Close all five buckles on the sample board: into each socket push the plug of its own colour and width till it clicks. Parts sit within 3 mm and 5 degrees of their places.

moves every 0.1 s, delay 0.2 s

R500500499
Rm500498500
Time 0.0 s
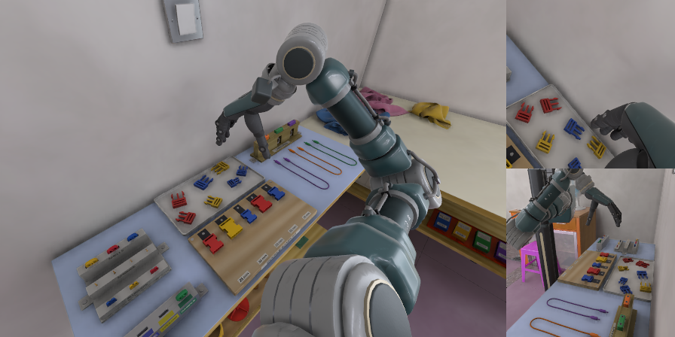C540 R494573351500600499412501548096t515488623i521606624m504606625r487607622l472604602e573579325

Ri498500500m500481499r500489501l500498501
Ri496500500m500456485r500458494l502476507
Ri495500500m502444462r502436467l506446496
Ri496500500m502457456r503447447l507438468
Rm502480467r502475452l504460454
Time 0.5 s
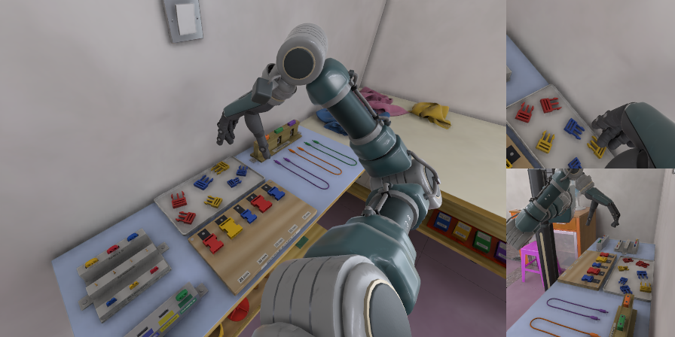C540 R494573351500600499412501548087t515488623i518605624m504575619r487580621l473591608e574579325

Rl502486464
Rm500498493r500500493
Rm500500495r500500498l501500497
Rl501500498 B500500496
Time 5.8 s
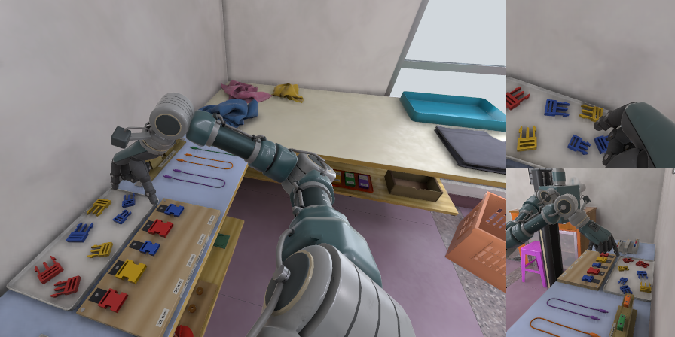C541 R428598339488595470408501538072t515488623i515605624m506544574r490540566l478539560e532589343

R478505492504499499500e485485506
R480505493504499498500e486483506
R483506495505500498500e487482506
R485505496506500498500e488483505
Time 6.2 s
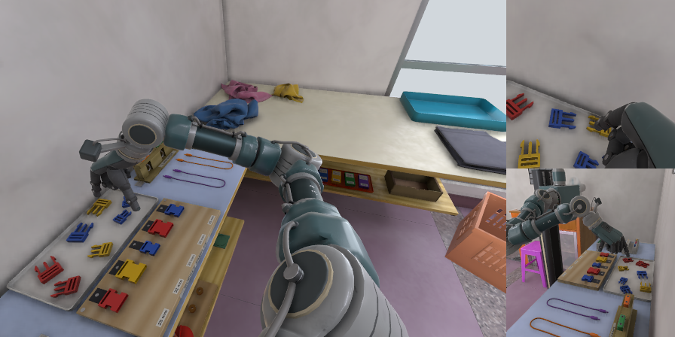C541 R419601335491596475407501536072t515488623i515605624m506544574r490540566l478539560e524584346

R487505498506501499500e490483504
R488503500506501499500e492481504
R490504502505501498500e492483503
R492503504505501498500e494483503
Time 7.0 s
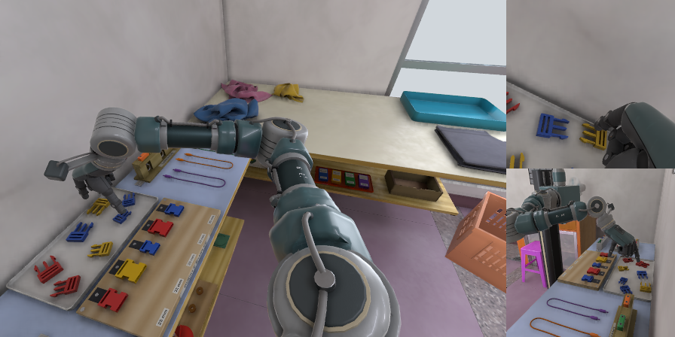C541 R410605337496599489407500538072t515488623i515605624m506544574r490540566l478539560e516570349

R498501506504501499500e499488501
R499500506504501499500e500488501
R499500506504501499500e498492500
R500500505503501499500e498495500
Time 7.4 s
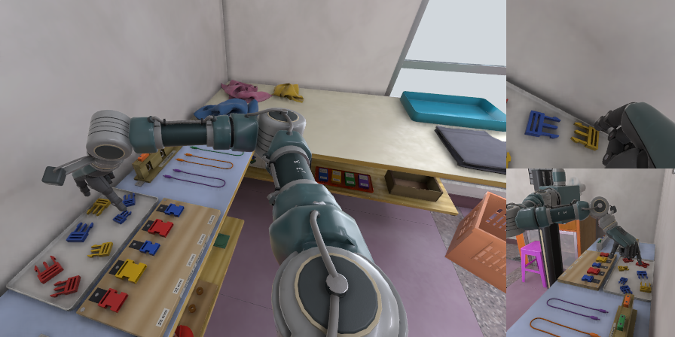C541 R409606341498600496408500539072t515488623i515605624m506544574r490540566l478539560e514564350

R500500503502501500500e499495500
R501500502502501500500e500497500
Re500497500
R500500500
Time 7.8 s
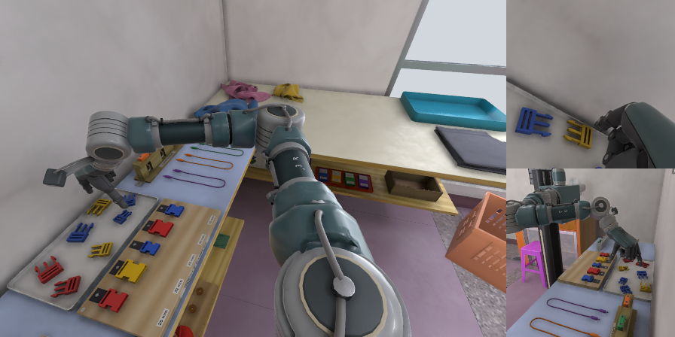C541 R408606343498600500408499540072t515488623i515605624m506544574r490540566l478539560e514561350

hold
R500499499
hold
hold
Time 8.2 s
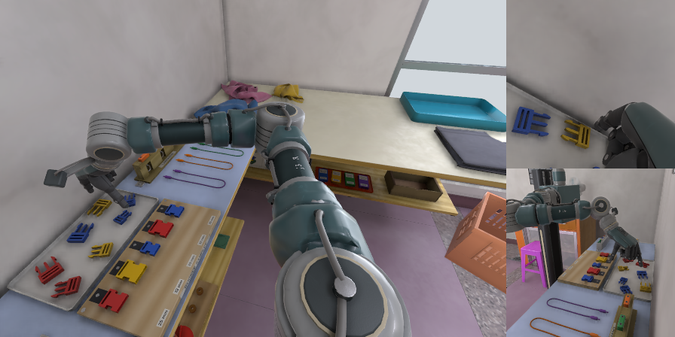C541 R408607344499600500408499540072t515488623i515605624m506544574r490540566l478539560e514561350

hold
hold
R501499498
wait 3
R500500499t500505501i500490501
R500502499t500511501i500484501
R500503498t500511501i500484501
R501504498t500513500i500487500
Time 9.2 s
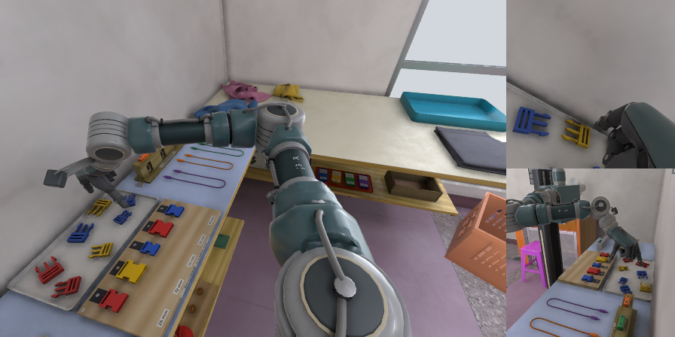C541 R408607343499600501408499540070t515489623i515603624m506544574r490540566l478539560e514561350

R501505498t500512500i500487500
R501506499t500513500i500487500
R500507499t500513500i500489500
R500507499t500512500i500495500
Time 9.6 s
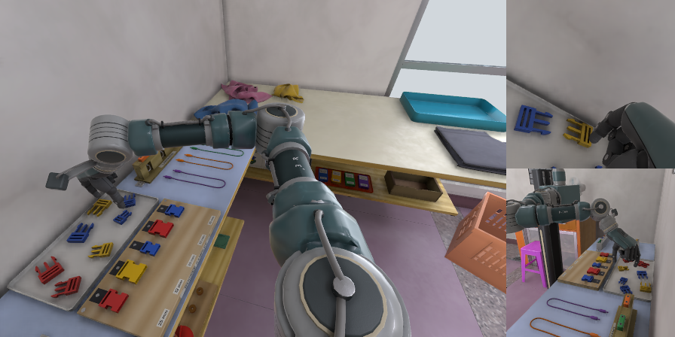C541 R409608343499600501408499540045t515504624i515583625m506544574r490540566l478539560e514562350

R500507498t500501500
R500506498500501500500t501510499i501488498m500500498r500501498l501500498
R500505499t500501500i500499500m500500501r500501500l501500500
R500504499t499504500m500500501
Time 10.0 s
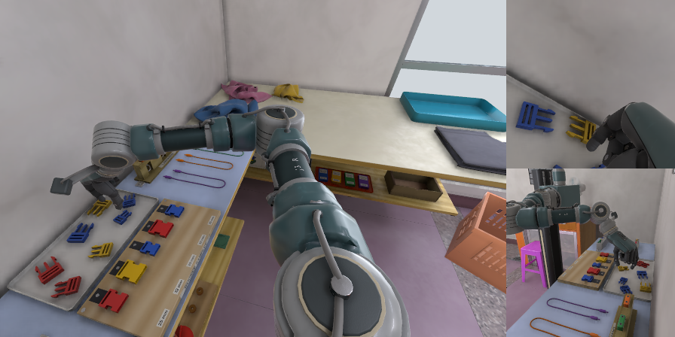C541 R409611343499600500408499540027t515517624i516574625m506543574r490540566l478539560e514563350

R501503499t500506499i500497499m500500501r500499500l500499500
R501502498t499501500i499502500r500499500l499500500
R501501499l499500500
Rt500497501l500501500
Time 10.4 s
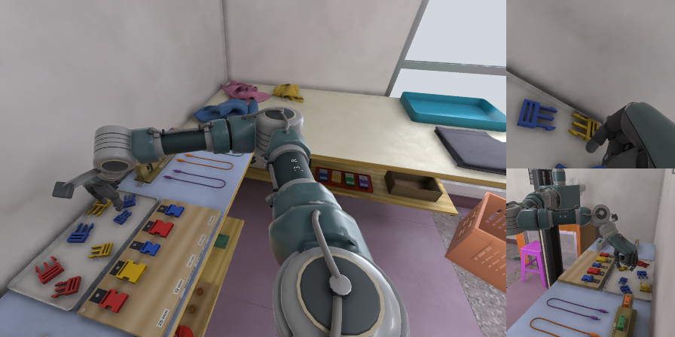C541 R408614343499600500409499541021t515521624i516571625m506543574r490540566l479539560e514564350

Rr500501500l501500500
hold
hold
R500509497500499500500
R500519496
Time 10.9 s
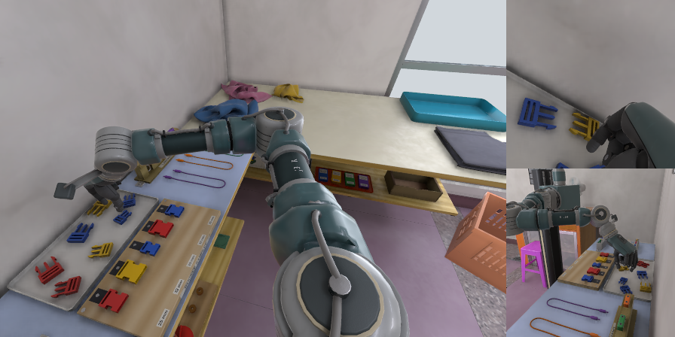C541 R409614343499600500409499541023t515520625i515573625m506543574r490540566l479539560e514564350

R500526496500499499500
R500525496500499499500
R501521497
R501516498e500503500
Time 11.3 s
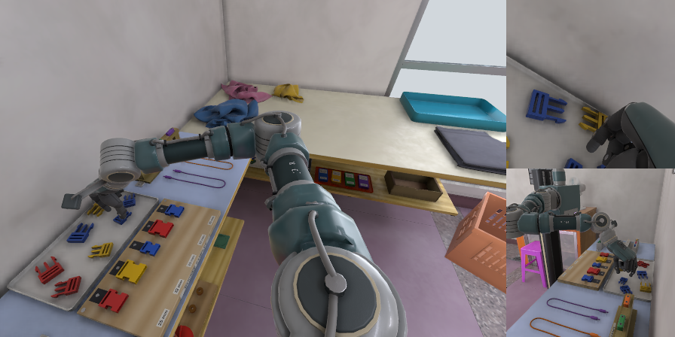C541 R409622342500600500408500539023t515520625i515573625m506543574r490540566l479539560e513566349

R500509499
R500503499
hold
Rt500501500
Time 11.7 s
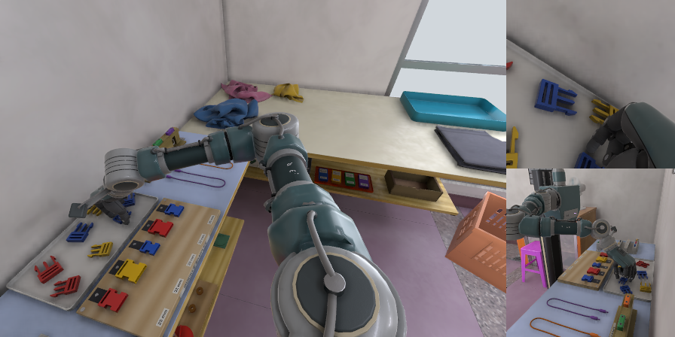C540 R409626342500600500408500539023t515520625i515573625m506543574r490540566l479539560e513567350

hold
Rt500506500i500497501
R500501499
Ri500496500
Rt500506500i500493500
Rt500506500
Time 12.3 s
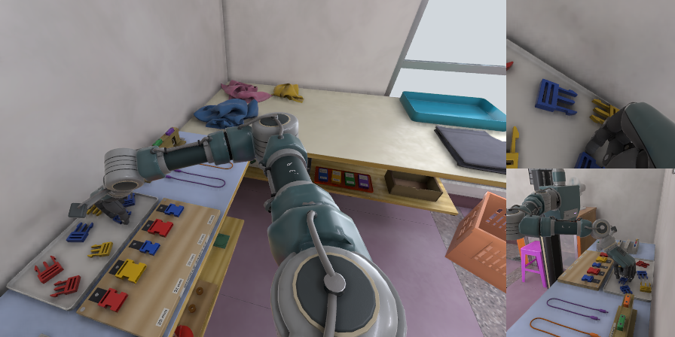C540 R408626342500600500408500539020t515523625i515571626m506543574r490540566l479539560e512567350

Rt500506500i500494500
R501498499t500504499i500496499
R502492498t501508498i501492498
R505481496500498501500t501513496i502487496m500500497r500500497l500500498
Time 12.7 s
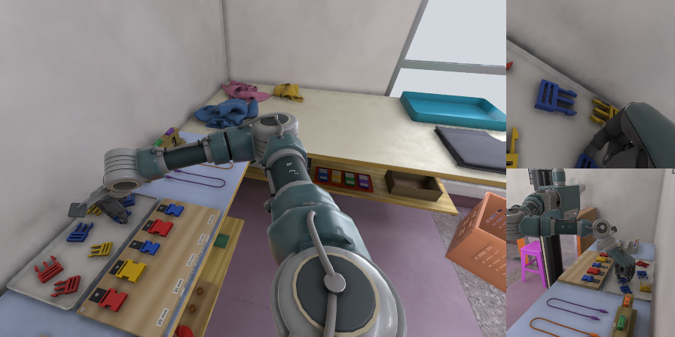C540 R408626342500600500408500539014t515526625i515566626m506543574r490540566l479539560e512567350

R510470492500494501500t502518495i503483495l501500497
R518471488500486500500t501517495m500500497r500500497
R526483483501474500500i502483495m500500497r500500497l501501497
R532495480501466500500m500500497r500500497
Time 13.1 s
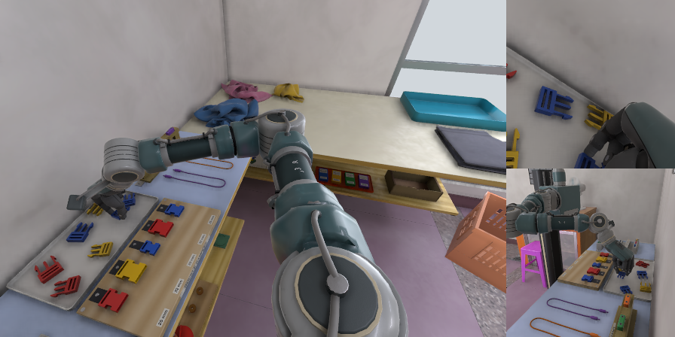C541 R411618340499600500406499534012t515527624i516565626m506543571r490540563l479539557e515565350

R534500479500462500500m500500497l500500498
R534500479500461500500m500500497r500500497l500500498
R533500479500461500500
R533500478500462500500t502516496m500500497r500501497l500501498
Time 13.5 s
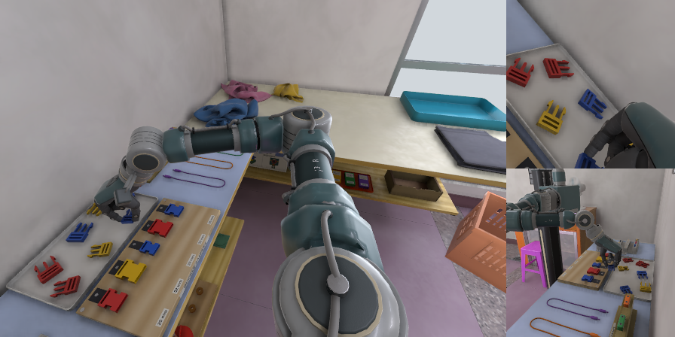C541 R423616333499600500401499489012t515528624i515565626m506544568r490540560l479540555e527563349

R533500478500462499500
R534501479500461499500m500500497l500501498
R534500479499461500500e506497499
R534501479499461500500m500501498r499501499l500501499
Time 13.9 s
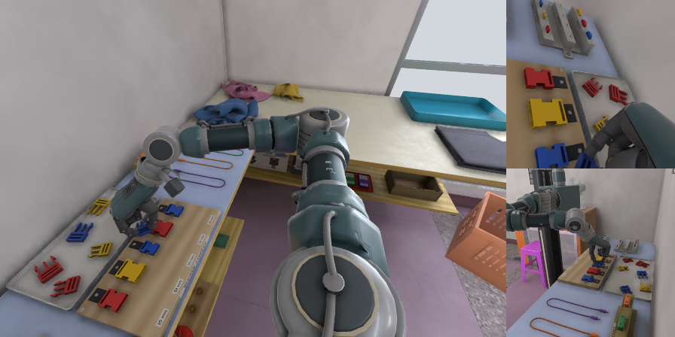C541 R436615325499600500419499441012t515527624i515565626m506544565r490541557l479541552e535563348

R533500479500462499500
R528506482500468499500
R518515488500478499500m500501500r500502499
R510518493499489499500
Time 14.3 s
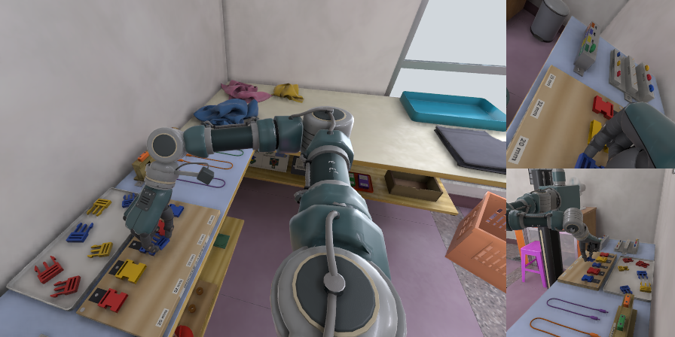C541 R449616317499600499460499409012t515527624i515565626m506544563r490542557l478542551e537563347

R504511497500496499500
hold
hold
hold
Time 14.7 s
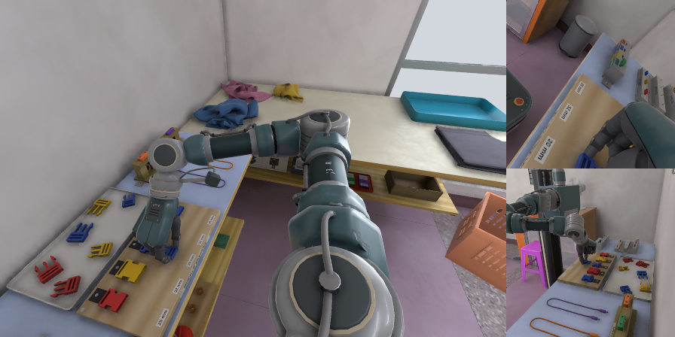C541 R453621315499600499473499404013t515527624i515565626m506545563r490543556l478542551e537564347

R498503499t502522493i504478492
R496507499500501501500t502523493i504476491
R493506500
R490502501
R488500502
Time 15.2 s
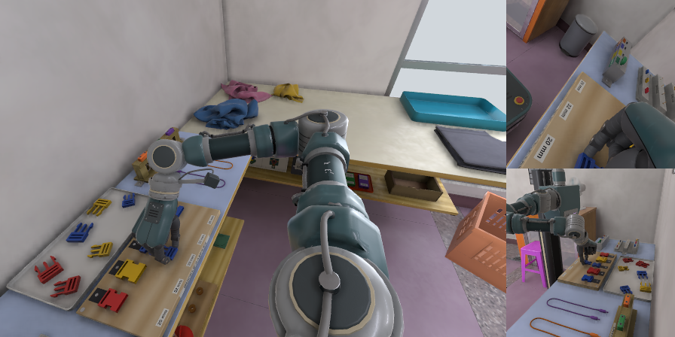C541 R452622315499600499473499404013t515527624i516564626m506545563r490543556l478542551e536564348

R488500502
R489500502
R490501502
R488501503
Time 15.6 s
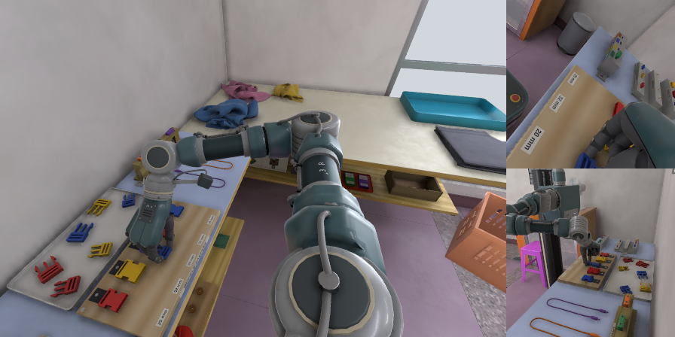C540 R448623316499600499473498404013t515527624i515564625m506545563r490543556l478542551e532565348

R486501503
R487501503t499523492
R492501501
R501501499t492523492
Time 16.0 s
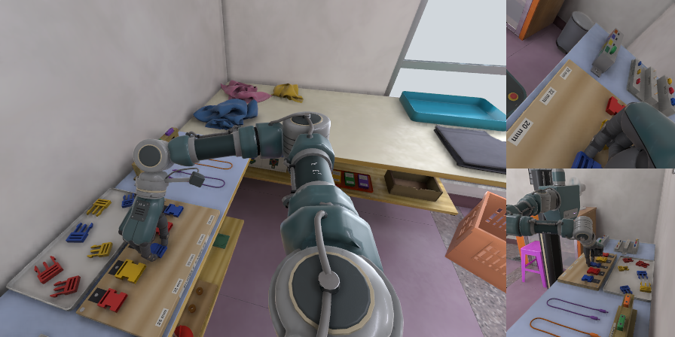C540 R444623318500600499473499404013t520527625i515564625m506545563r490543556l478542551e527566349

R508500497
R508500497
hold
hold
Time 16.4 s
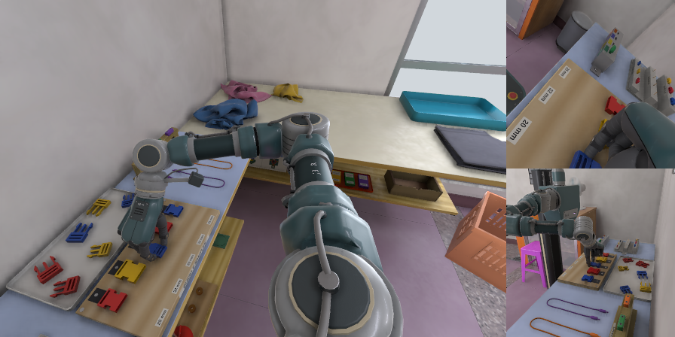C540 R444623317499600499473499404013t518527624i515564625m506545563r490543556l478542551e528566349

R500499498500500500500t498518495i503482494
R499499498t499506499i501494499
R499498499t500499500i500501500
R500497499t500499500i500501500
R501492499t500499500i500502500
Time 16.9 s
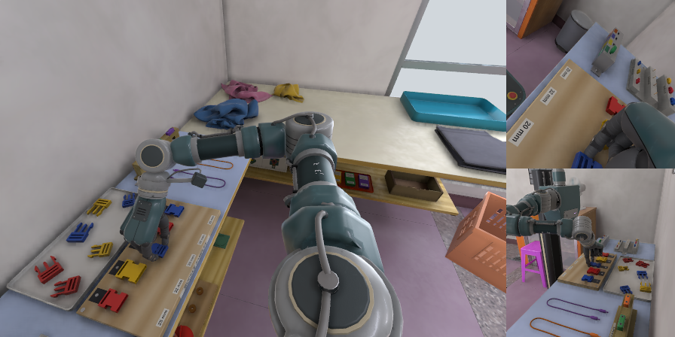C541 R445623317499600499472499404013t517526625i515564625m506545563r490543556l478542551e529566349

R503487500501500500500t500498500i500502500
R512488504502500500500t500496500i500506500m500500502r500499501l500499501
R521495507503500500500t499497500i500505500m500501504r500500503l500500503
R522503508503500499500m500498507r500499504l500499504
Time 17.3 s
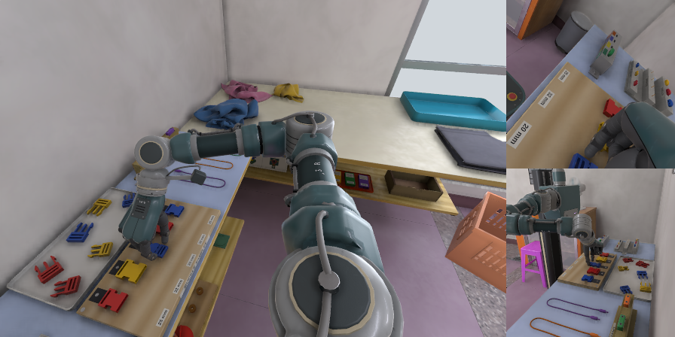C541 R445620317499600499472499404016t517525625i515567626m506545563r490543556l478542551e530565349

R516508506503500499500t499500500m500498508r500497505l501497504
R506510503m500497505r500498506l501498504
R499509501m500499504r500500504l501499504
R492506501m500500502r500501503e492500502
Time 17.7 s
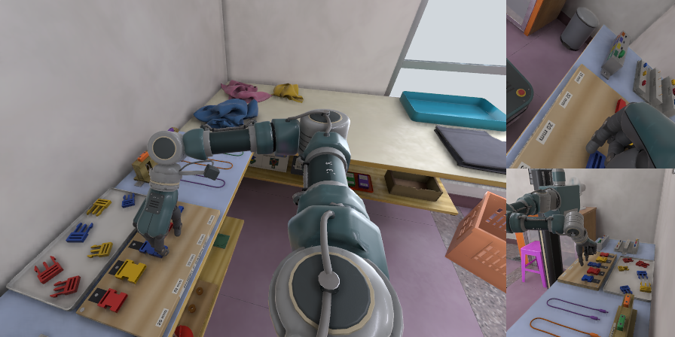C541 R452620321499600503472503404021t516522625i515572626m506544569r490542560l478540555e536564347

R486503502r500500502e485500503
R482502504m500501501l500500501
R482502504m500501501
R484501505i498501500r500499501
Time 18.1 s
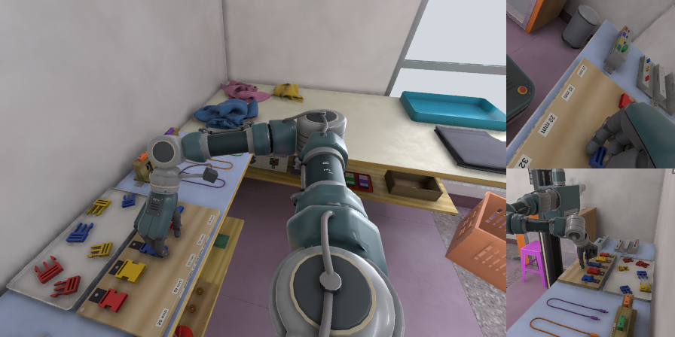C540 R450623322500600503472503404020t516522625i516571626m506543573r490541565l479539559e534564348

hold
Ri495502500
Ri494501500
R489501503502503502500i493501500
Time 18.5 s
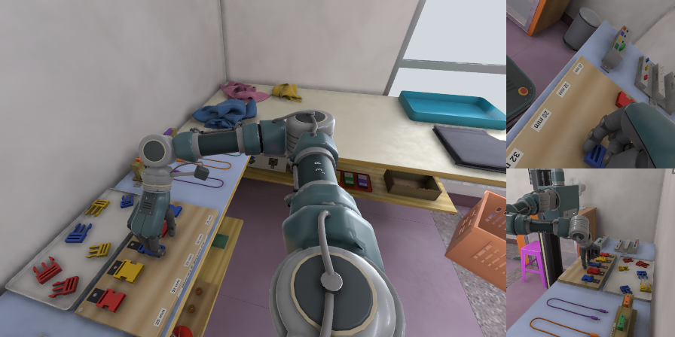C540 R447623323501600502474503403020t516522625i520571626m506544574r490540566l478539559e528565349

Ri492502500
Ri492502499
R494501502t499496500i490506499
R505499499i490507499
